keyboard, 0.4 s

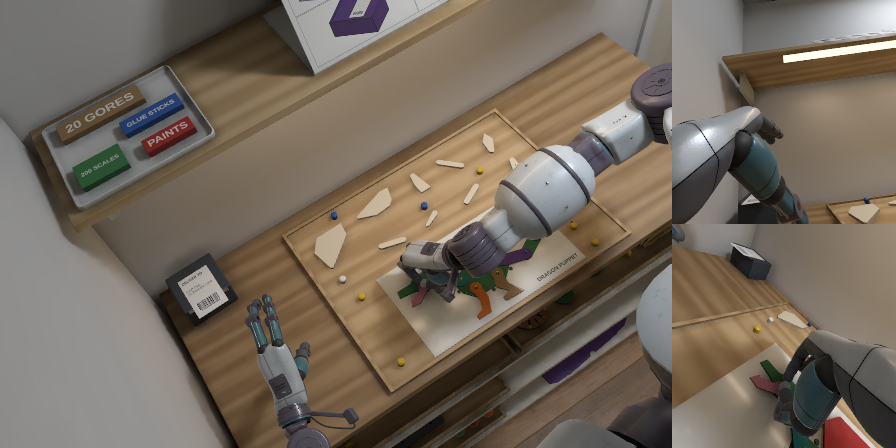R -15 1376 738, -1 100 0, -78 -1 62, 3, tips 24 41 133, 27 73 135, 8 54 86. L -298 1231 583, -9 40 91, 42 85 -33, 119, tips 22 14 152, 30 -130 154, 6 -130 154. Base. Camera 1402, -13 83 55, 99 16 0

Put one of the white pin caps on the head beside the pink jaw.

R> f3 x2 thumb 0 -1 1 index 0 1 1
